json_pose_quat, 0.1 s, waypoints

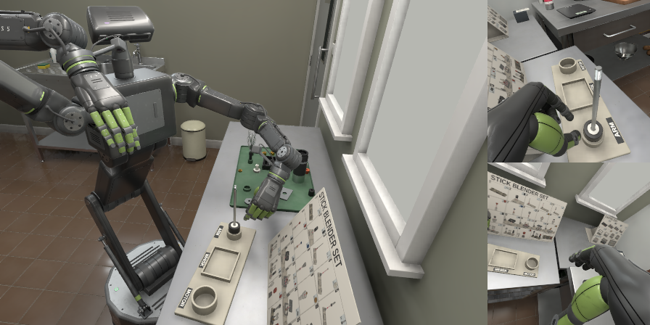R 392 -245 442, 0 0 -100, 100 0 0, 96, tips 15 -12 123, 21 106 124, 4 106 125, -13 107 122, -28 104 102. L 534 51 115, -42 -22 -88, -47 88 1, 8, tips 15 -30 124, 15 -63 126, 6 -44 74, -10 -40 66, -21 -39 59. Base. Camera 953 -516 721, -53 68 -51, 78 63 3
{"right": {"position": [0.392, -0.245, 0.442], "rotation": [0.001, -0.707, -0.707, 0.000], "gripper": 0.096, "thumb": [0.015, -0.012, 0.123], "index": [0.021, 0.106, 0.124], "middle": [0.004, 0.106, 0.125], "ring": [-0.013, 0.107, 0.122], "little": [-0.028, 0.104, 0.102]}, "left": {"position": [0.534, 0.051, 0.115], "rotation": [0.237, 0.236, -0.941, 0.056], "gripper": 0.008, "thumb": [0.015, -0.030, 0.124], "index": [0.015, -0.063, 0.126], "middle": [0.006, -0.044, 0.074], "ring": [-0.010, -0.040, 0.066], "little": [-0.021, -0.039, 0.059]}, "base": [0.000, 0.000, 0.000]}

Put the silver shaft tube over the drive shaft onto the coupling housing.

{"right": {"position": [0.392, -0.244, 0.443]}, "left": {"position": [0.535, 0.052, 0.116], "rotation": [0.237, 0.238, -0.940, 0.056], "gripper": 0.007, "thumb": [0.014, -0.031, 0.125], "middle": [0.006, -0.043, 0.073], "ring": [-0.010, -0.040, 0.065]}}
